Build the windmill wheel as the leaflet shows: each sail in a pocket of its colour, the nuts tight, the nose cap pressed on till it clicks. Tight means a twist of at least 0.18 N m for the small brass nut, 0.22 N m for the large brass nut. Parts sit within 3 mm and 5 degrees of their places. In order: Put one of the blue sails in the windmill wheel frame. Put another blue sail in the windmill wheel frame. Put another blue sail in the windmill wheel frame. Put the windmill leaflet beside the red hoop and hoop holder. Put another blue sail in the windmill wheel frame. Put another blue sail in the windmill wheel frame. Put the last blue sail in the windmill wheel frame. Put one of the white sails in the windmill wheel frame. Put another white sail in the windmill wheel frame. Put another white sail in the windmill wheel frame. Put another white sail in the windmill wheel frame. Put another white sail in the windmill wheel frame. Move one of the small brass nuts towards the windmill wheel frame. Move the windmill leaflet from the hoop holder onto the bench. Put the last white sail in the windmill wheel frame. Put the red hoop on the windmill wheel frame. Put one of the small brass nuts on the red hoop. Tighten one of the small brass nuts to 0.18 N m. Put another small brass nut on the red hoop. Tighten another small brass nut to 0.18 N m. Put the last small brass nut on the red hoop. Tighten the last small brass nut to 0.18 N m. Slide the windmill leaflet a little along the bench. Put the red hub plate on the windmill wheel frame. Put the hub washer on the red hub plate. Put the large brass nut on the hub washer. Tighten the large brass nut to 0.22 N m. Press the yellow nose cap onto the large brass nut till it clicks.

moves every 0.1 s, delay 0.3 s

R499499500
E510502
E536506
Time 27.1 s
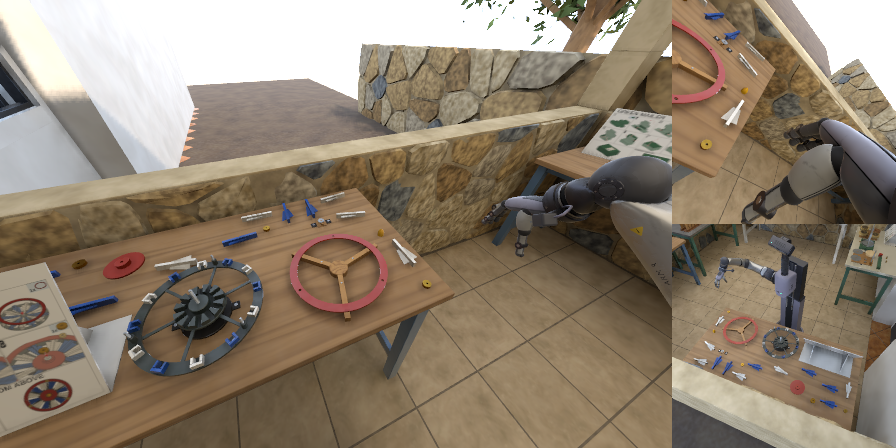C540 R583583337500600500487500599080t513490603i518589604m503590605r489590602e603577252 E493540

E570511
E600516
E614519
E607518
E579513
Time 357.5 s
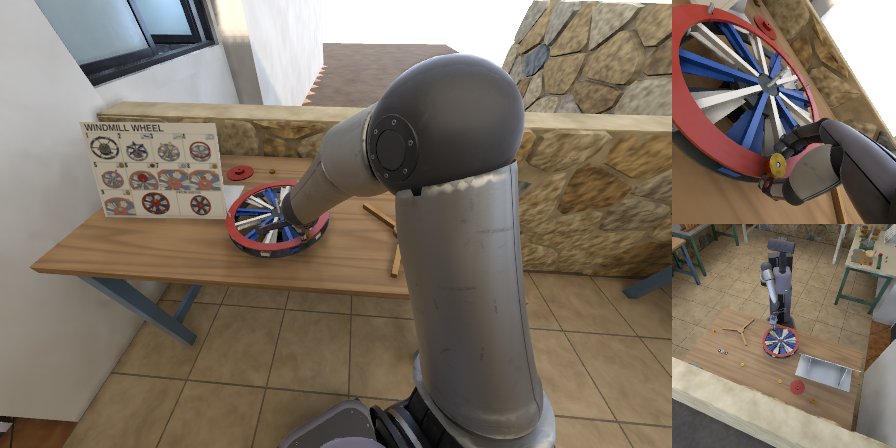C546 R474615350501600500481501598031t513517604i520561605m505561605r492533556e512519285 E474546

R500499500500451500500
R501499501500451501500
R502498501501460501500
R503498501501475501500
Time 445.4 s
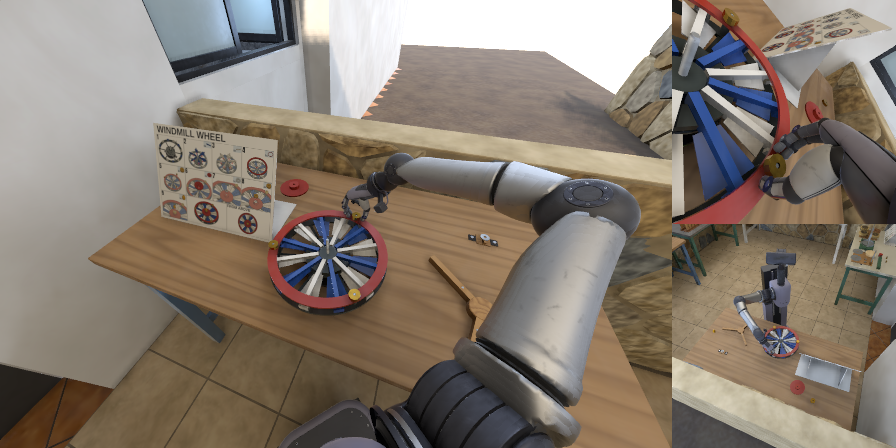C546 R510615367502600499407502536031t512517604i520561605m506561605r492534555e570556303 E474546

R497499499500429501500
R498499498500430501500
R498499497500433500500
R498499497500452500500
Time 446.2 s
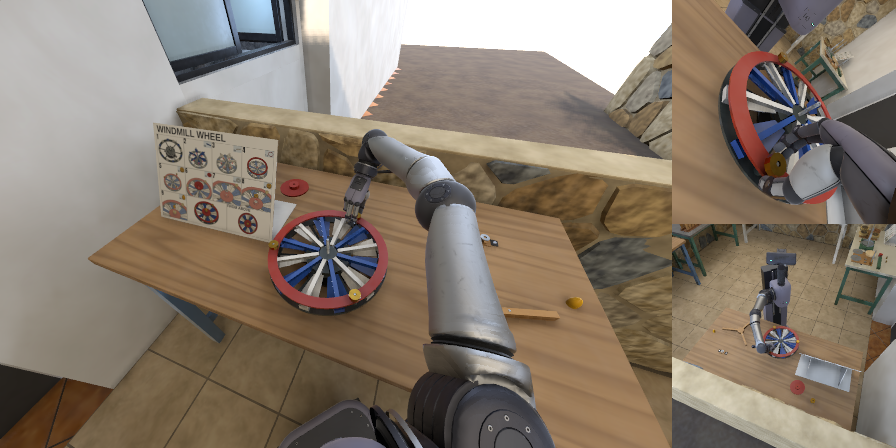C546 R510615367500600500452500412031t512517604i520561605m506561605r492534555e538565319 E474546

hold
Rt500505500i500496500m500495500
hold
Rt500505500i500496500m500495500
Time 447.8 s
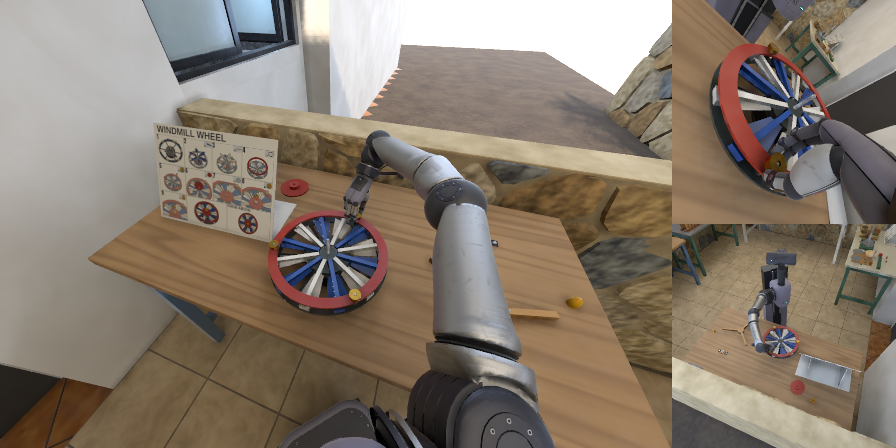C546 R510615367501600500423501436017t513525604i520554605m506555605r492534552e552560315 E474546

R499499500501570501500r500501498
R498499500501569501500t502526489r500501498
R498499500501567501500
R498499500501562501500
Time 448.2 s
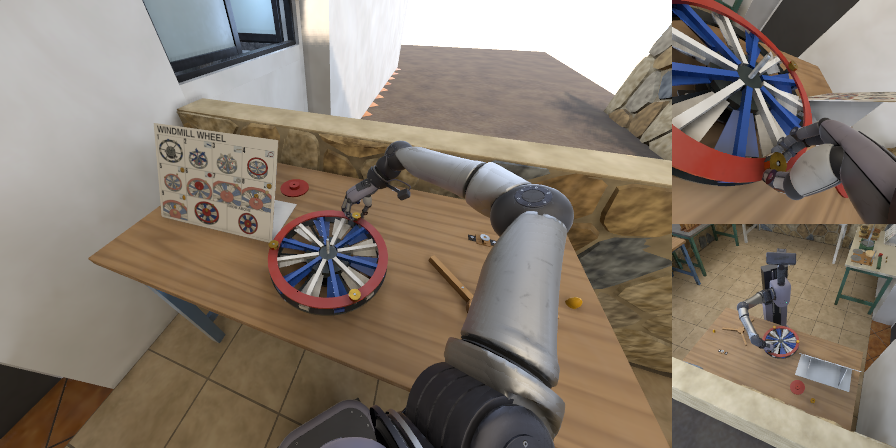C546 R510615367502600499401502511017t513525604i520554605m505555605r492534549e570556304 E474546

R499499500501557501500r500501499
R500499500500554501500e408425485
R501499501500554501500e388439485
R501499501500556501500e381461484
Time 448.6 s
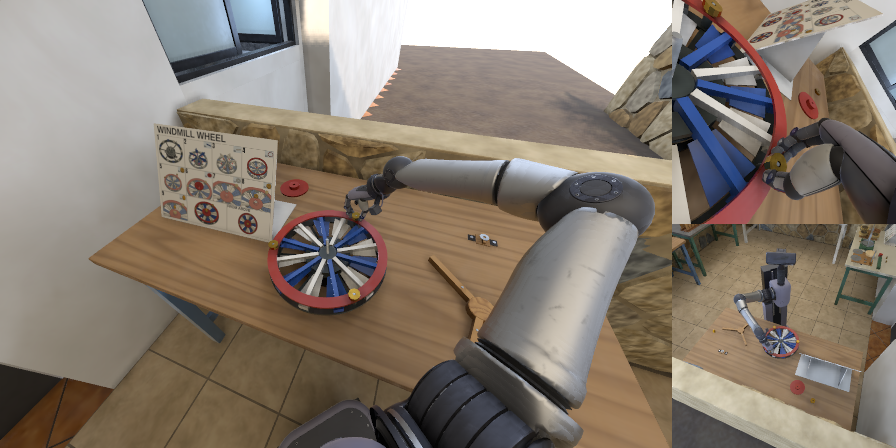C546 R509615367501600499434501575016t512525604i520553605m505555605r492535548e563537297 E474546

R501499500501560500500e384482485
R501499500501565500500
R501499500501568499500e425511494
R501499500501570499500
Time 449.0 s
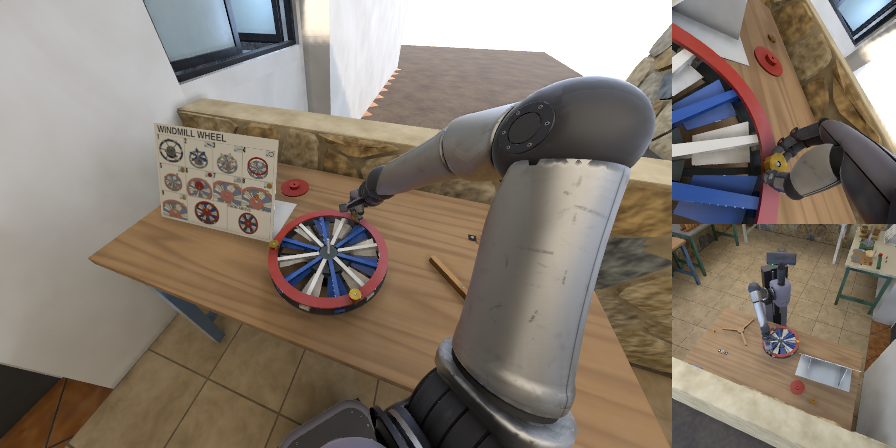C546 R510615367500600498481502598016t512525604i520553605m505555605r492536547e537522293 E474546

R501499500501570499500
R501499499500570500500e470529518
R501499498500570500500
R500500498500570501500
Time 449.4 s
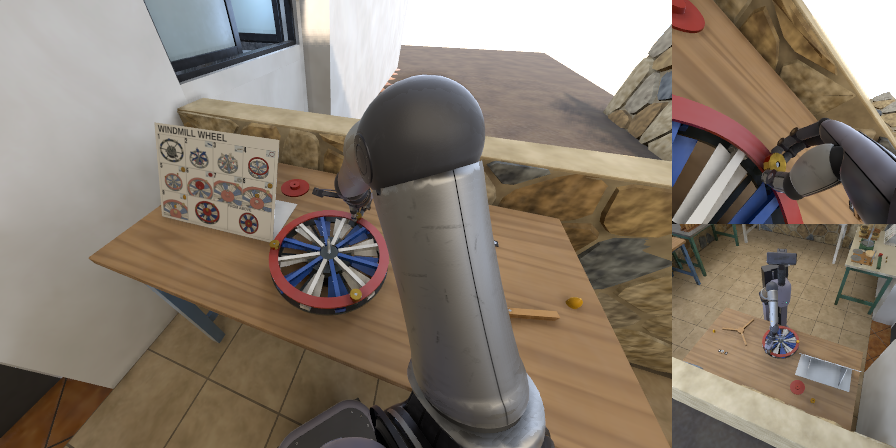C546 R511615368499600500561500579017t513524604i520553605m505554605r492536547e505525291 E474546

R500500498500570500500
R500499498499570500500
R500500498499570501500
R500500498499570501500
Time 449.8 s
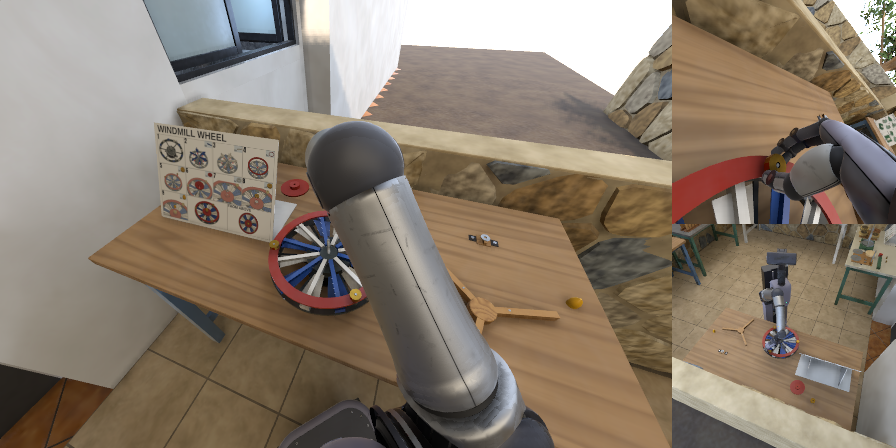C546 R511615368500600501599500512016t512524604i519552605m505554605r492536547e499537299 E474546

R500499497499554501500
R500499497499532500500
hold
hold
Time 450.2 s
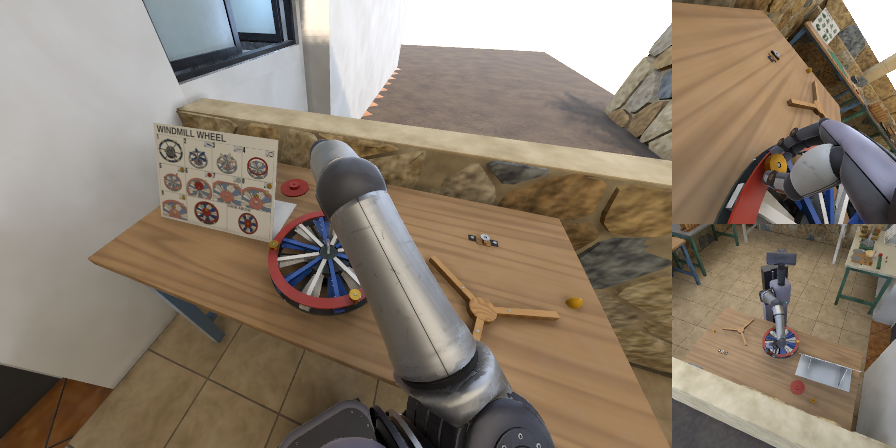C546 R510615368500600502578501437016t512524604i519553605m505554605r492536547e503553311 E474546

hold
hold
R499499498500501501500t501518494i499492498m500491497
Rt500504499i500498499m500498499
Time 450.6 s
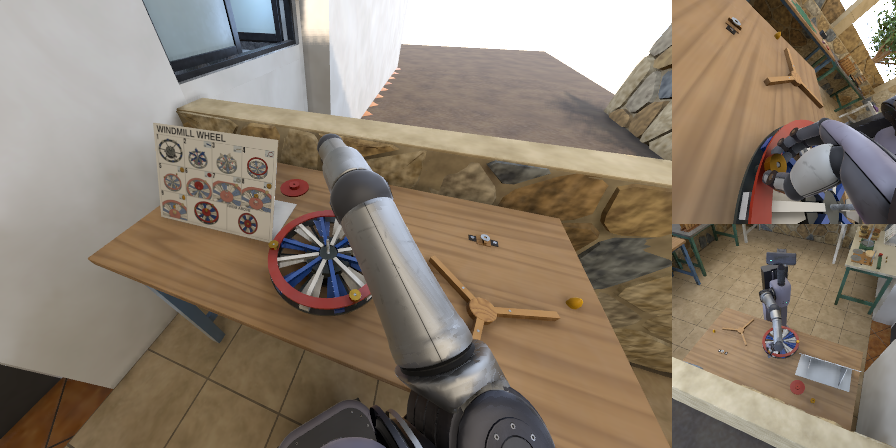C546 R510615367501600501565500424016t512524604i519553605m505554605r492536547e504555312 E474546

Rt500499500i500501500m500501500
R499499498499496501500t500498500i500502500m500502500
R499500499500478500500t500497500i499503500m500503500
R499499499500457500500t500495500i500505500m500505500r500500501
R500498499500441500500t500495500i500506500r500499504
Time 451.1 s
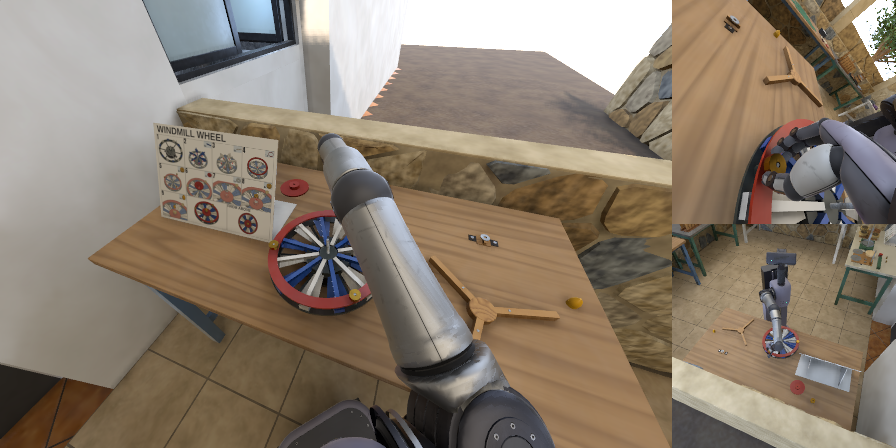C546 R510615367500600501564501424020t512522604i520554605m505556605r492536547e505555312 E474546

R500498498500434500500t501497500r500498505e484452464
R501498499500432500500i500502500r500498506
R500498499500431500500
R499498499500431500500t500501500r500500503
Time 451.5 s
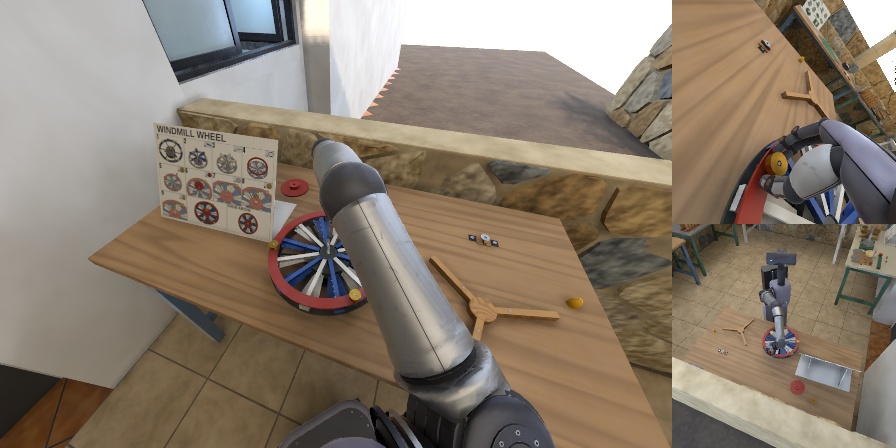C546 R510615367499600501592501460030t512517604i520560605m505560605r492535549e499544304 E474546

R499498498501431500500r500500502e514463471
R499499498501432500500
R499500499501432500500
R498500499500432500500
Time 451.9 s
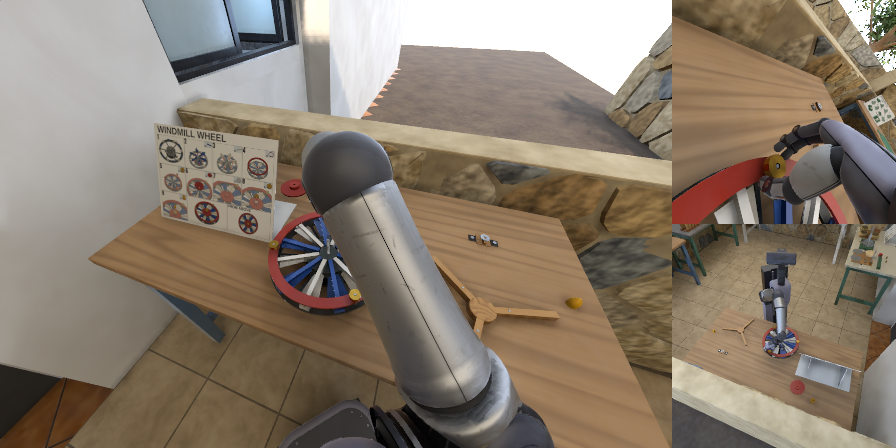C546 R511615368499600500593501537031t513517604i520561605m505561605r492534554e499530293 E474546

R498499499500432500500
R498499499500436501500
R499499499500440501500
R499500499500443501500e619521516
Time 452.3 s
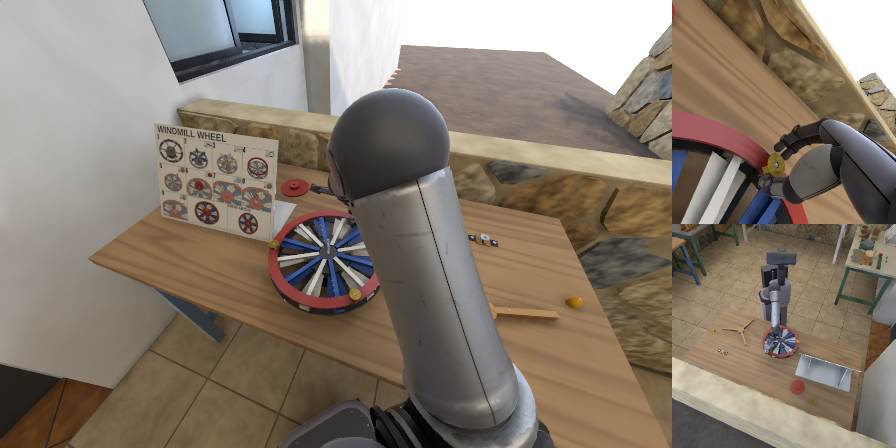C546 R511615368500600499540501591030t513518604i520561605m505561605r492534555e512522290 E474546

R499499500501444501500e625545516
R498499500501443501500e617569515
R498499500500439500500
R500499499500435500500
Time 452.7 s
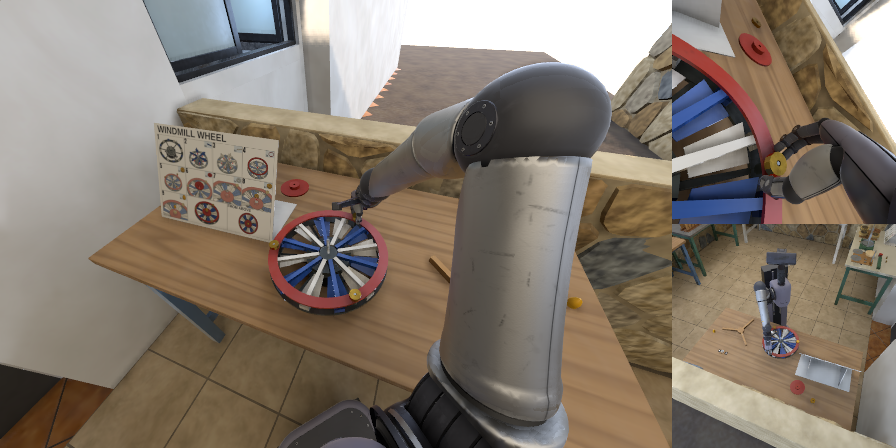C546 R510615367500600498473502596030t513518604i520561605m505561605r492534555e547526294 E474546

R503499499500433501500
R504498499500432502500
R502498499500431502500
R499498499500430502500
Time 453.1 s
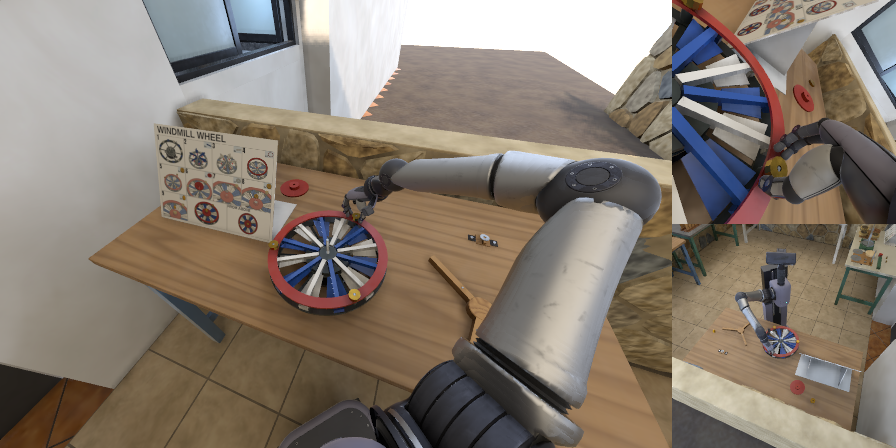C546 R509615367502600498418503557030t513518604i520561605m505561605r492534555e571552300 E474546

R497499499500430502500
R497499498500430501500
R498499498500431501500
R498499498500436501500
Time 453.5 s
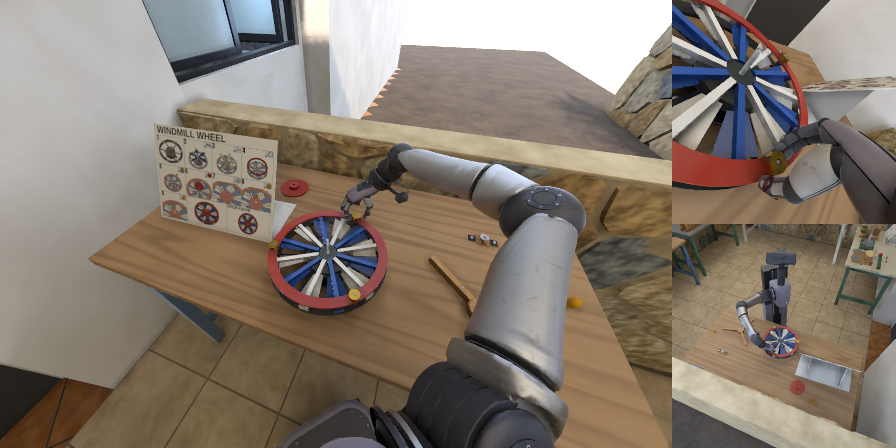C546 R510615367502600499400502493030t513518604i520561605m505561605r492534555e565558307 E474546

R498499498500455500500
hold
R500499498500491499500
hold
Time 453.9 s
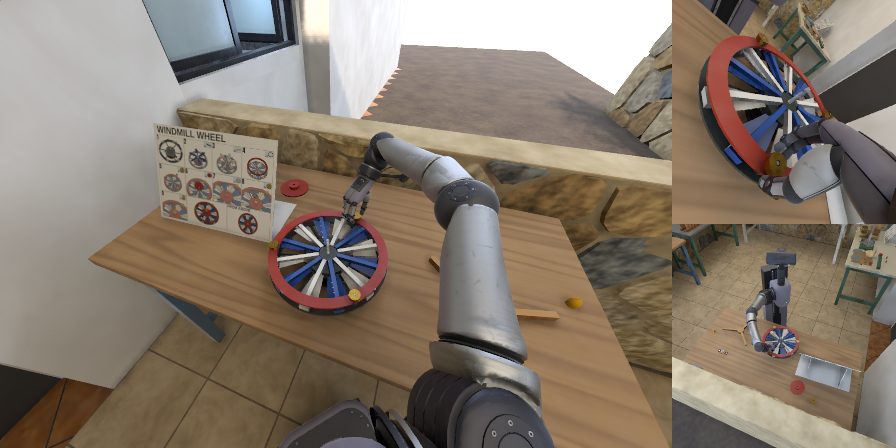C546 R510615367500600500440500420030t513518604i520561605m505561605r492534555e540564318 E474546

hold
Rt500501500i500499500m500499500
Rt500505500i500495500m500495500
hold
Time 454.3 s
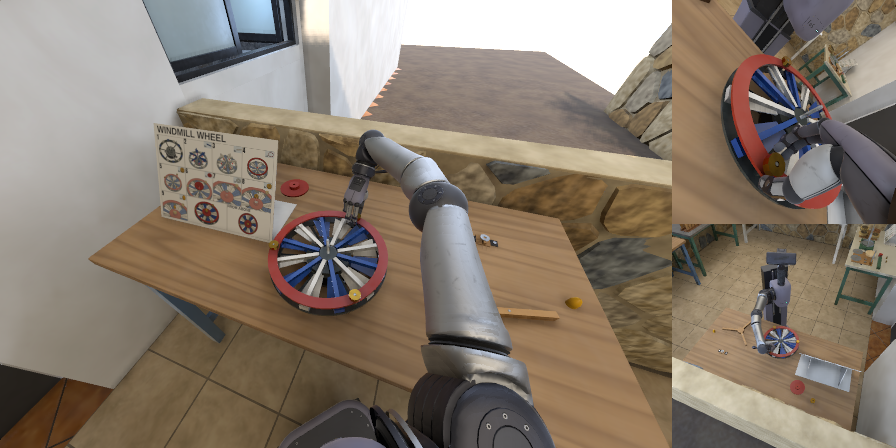C546 R510615367500600500452500412030t513518604i520561605m505561605r492534555e537565319 E474546

Rt500505500i500495500m500495500
Rt500499500i500495500m500495500
Ri500495500m500495500
Ri500499500m500495500
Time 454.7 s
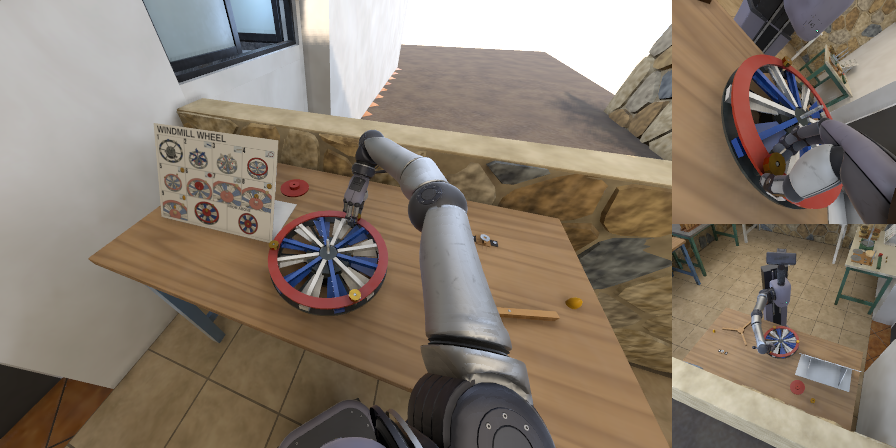C546 R510615367500600500452500412023t513521605i520557605m505557605r492534555e537565319 E474546

Rt501511497i499495498m500496498r500500499
R501499499500504500500t502522494i499491497m500492496r500500498
R501499500501523500500t502522493i499490496m500492495
R500499499501545499500t502519494i499491497r500500498
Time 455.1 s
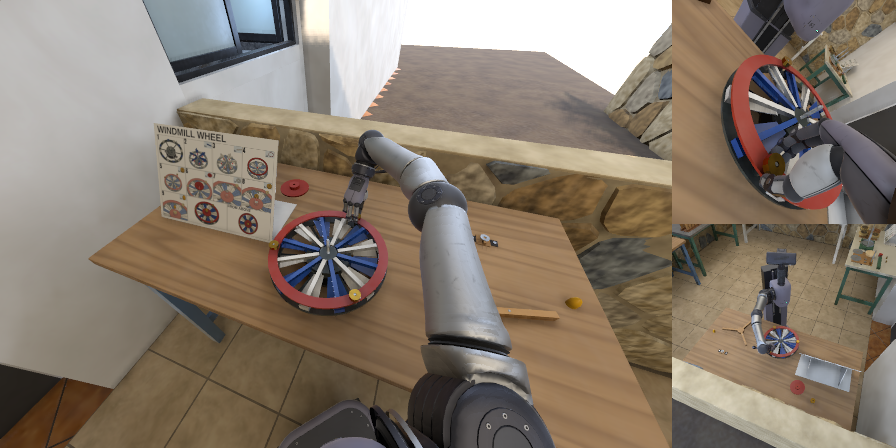C546 R510615367500600500452500412021t513519605i520554606m505553606r492534555e537565319 E474546

R500498499501562500500t503520494i498489497m499490496r500500498
R500498499500569500500t504522493i497487496m499488495r500500498e569486470
R500499499500571501500t504524491i497486495m499487494r500500498
R500499499500572501500t505525490i497485494m500486493r500500498
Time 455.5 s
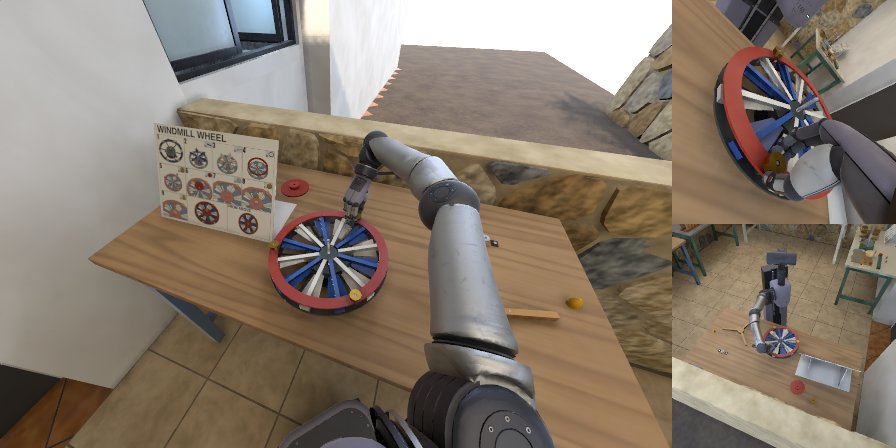C546 R510615367502600501429502430017t512524604i521554605m505553605r492534553e549561315 E474546

R500499499500572501500t504525490i498484494r500500498
R499499499501571502500m500487494r500500498
R498499498501569501500
R498499498501565501500r500501498
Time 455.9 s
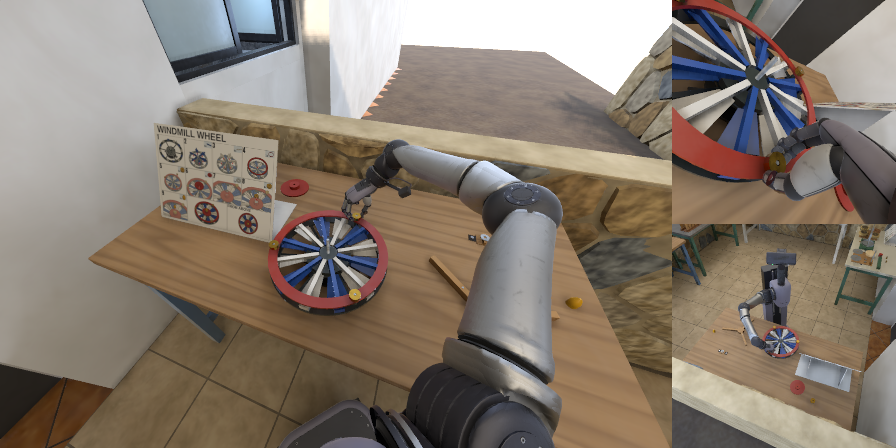C546 R510615368502600500400502492016t512524604i519554605m505553605r492534551e565558308 E474546

R498499498501560501500
R500499499501555501500e418422484
R500499498501553501500t507527489i498487495r500501499
R501498499501553500500
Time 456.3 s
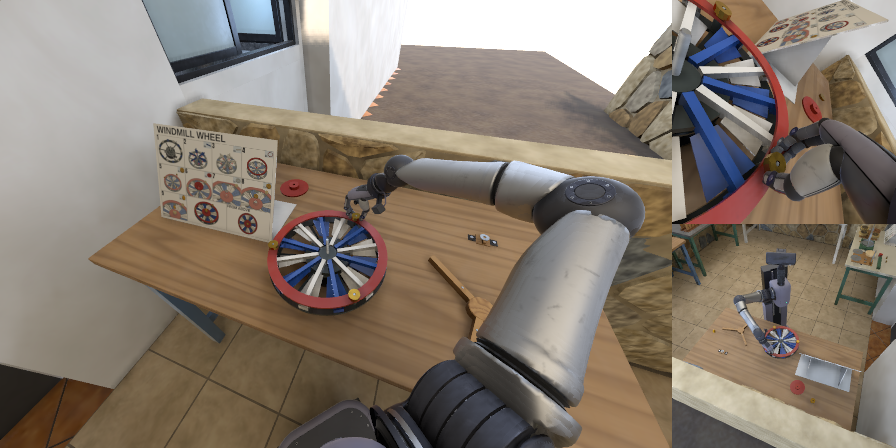C546 R509615368501600498430502571016t511523604i520553605m505552605r492534548e564540297 E474546

R500498499501556500500
R500498499501560499500
R499498499501565499500e408510488
R499498499501558499500
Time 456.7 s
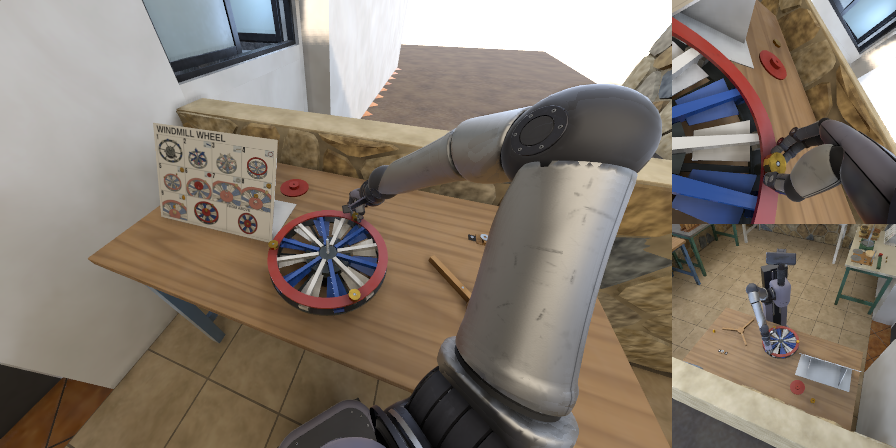C546 R510615367499600498483502599016t511524604i521553605m505552605r492536547e529521292 E474546

R498499499501539499500
hold
hold
hold
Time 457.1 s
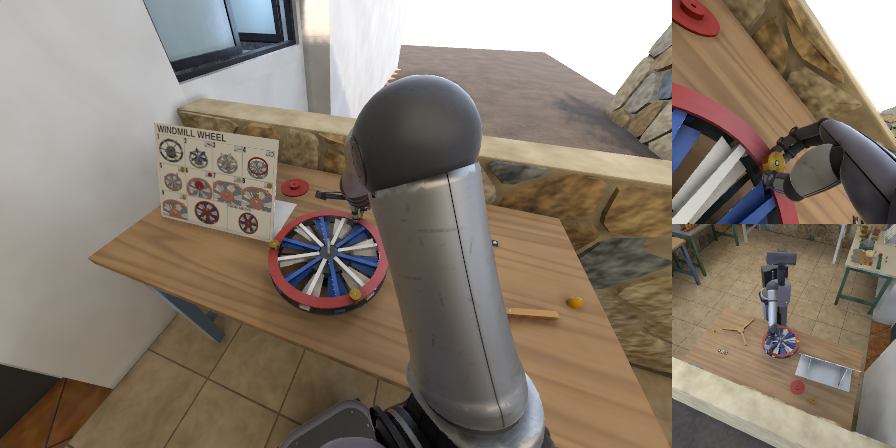C546 R511615367499600499549501587016t512524604i521553605m505552605r492536547e505524289 E474546

hold
R499498500500507500500t506529488i497484494m499487494r500501500
R499498500500514500500t507531486i496483493
R499499500500520500500m499486494
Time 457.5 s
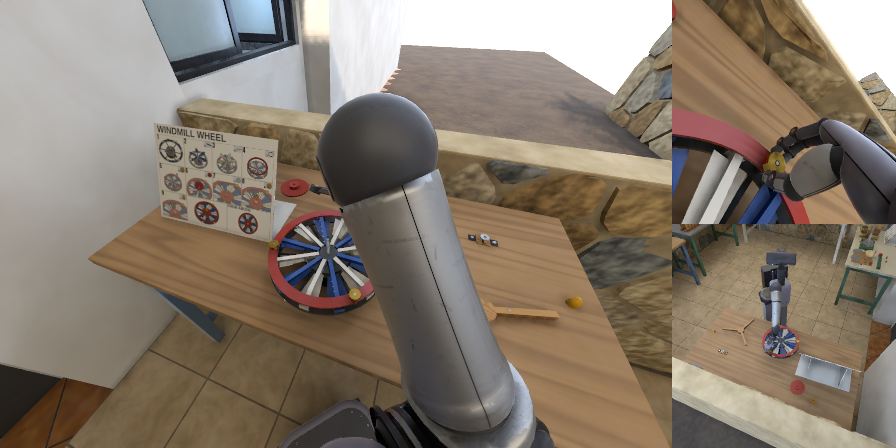C546 R510615367499600500557501582016t512524604i521553605m505552605r492536547e503525289 E474546

R499499500500523500500
R499499500500523500500
R499499500500523500500
R500499500500523500500
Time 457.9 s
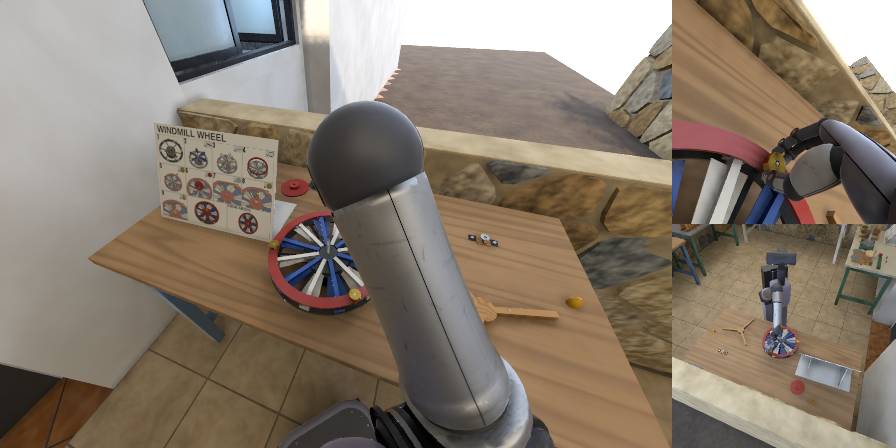C546 R511615367499600500571501570016t513523604i518553605m503551605r492536547e500527289 E474546

R500499500500523500500t505532485m502488494e494511509
R500499500500524499500
R500499500500524499500
R500499500500524499500
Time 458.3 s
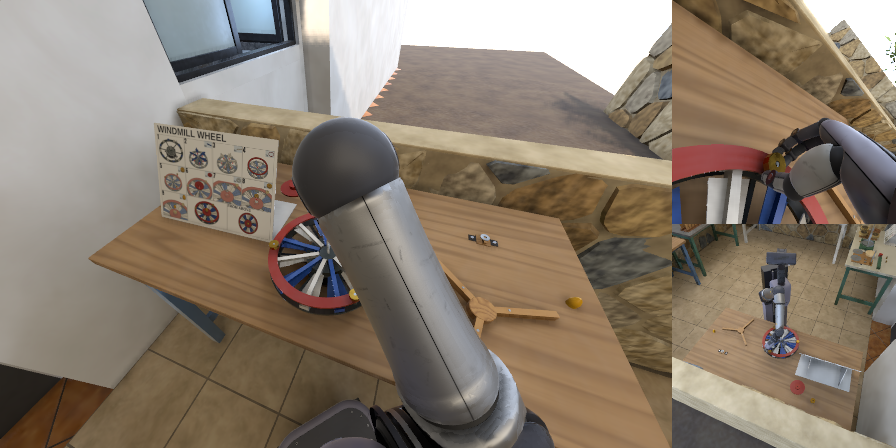C546 R511615368499600500585501553016t513523604i518553605m503551605r492537547e497530291 E474546

R500499500500522500500
R500499500500516500500
Rm498485493
hold
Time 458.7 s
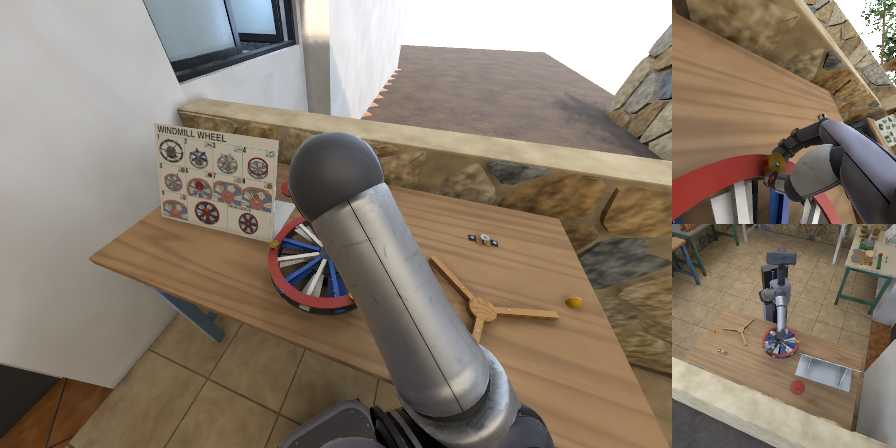C546 R511615367500600500596500528016t510523604i518553605m506552605r492537547e495534294 E474546

hold
Rt511532486i499484494
hold
R500499499500503500500
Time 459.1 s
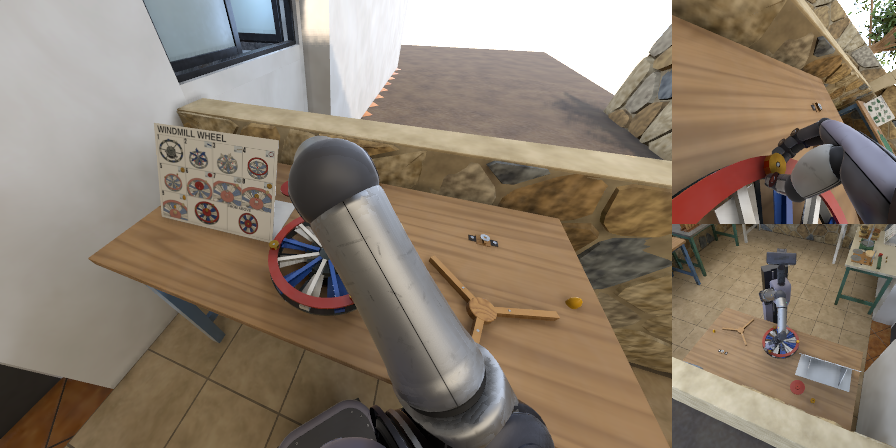C546 R511615368499600500598501518016t508524604i518553605m505553605r492537547e495536296 E474546

R500499500500509500500t512532485
R501499500500514500500
R501499500500518500500
R501499500501519500500
R501499500500519500500
R501499500500519500500t514533485
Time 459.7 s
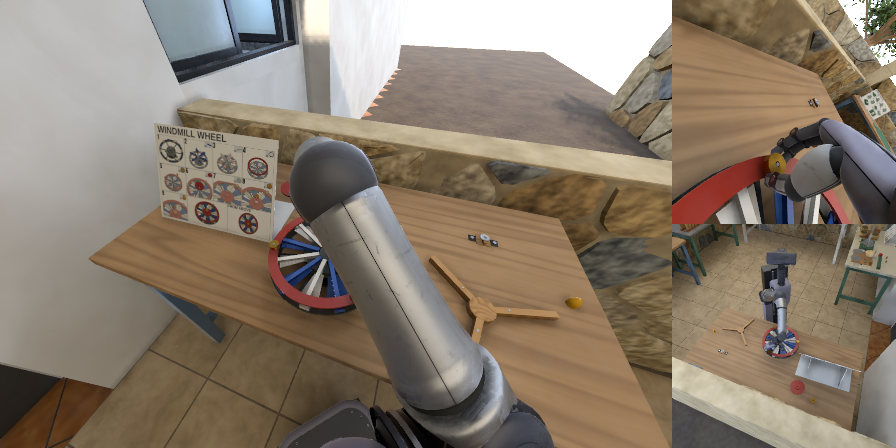C546 R511615368499600500599501511016t509524604i520552605m506553605r492537547e495537297 E474546

R501499499500519500500
R501499499500516500500
R501499499500511500500
Rt516533484m499484492
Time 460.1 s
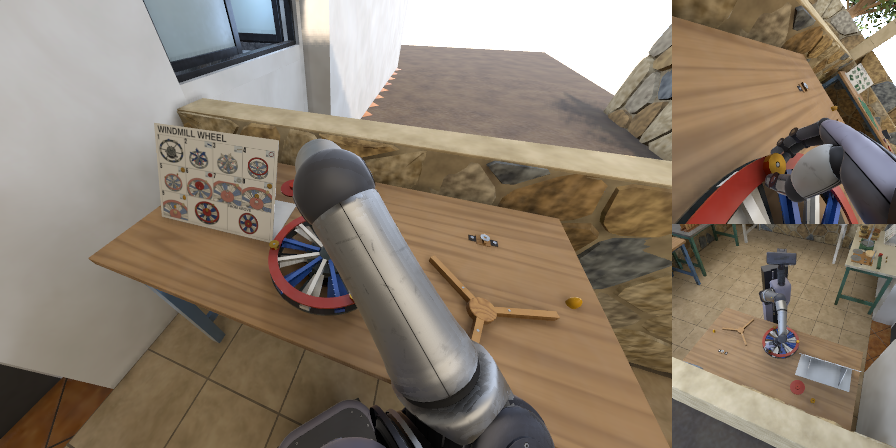C546 R511615367499600500600501491016t508524604i520552605m506553605r492537547e495541300 E474546

hold
hold
hold
R501499501500507500500t517533483m496483491
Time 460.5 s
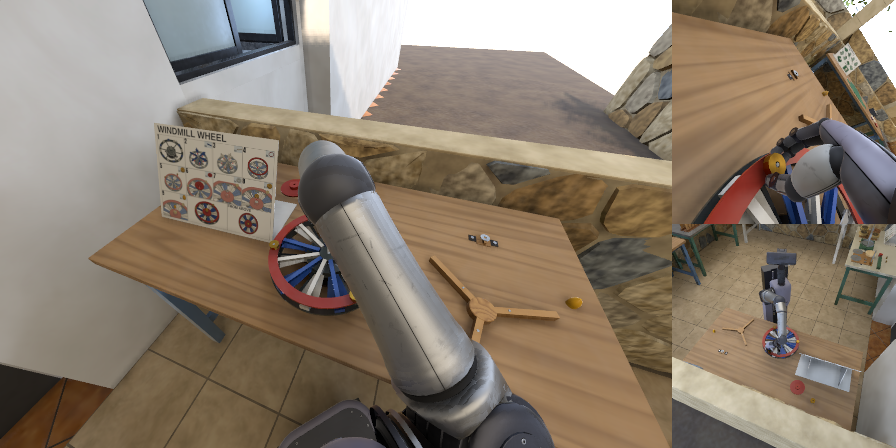C546 R511615367499600500597501477016t508523604i520552605m507553605r492537547e496544302 E474546

R501499501500512500500
R501499500500517500500
R502499501501518500500t517533483i496482492m502492496
R503499501501514500500i496481492m503495499
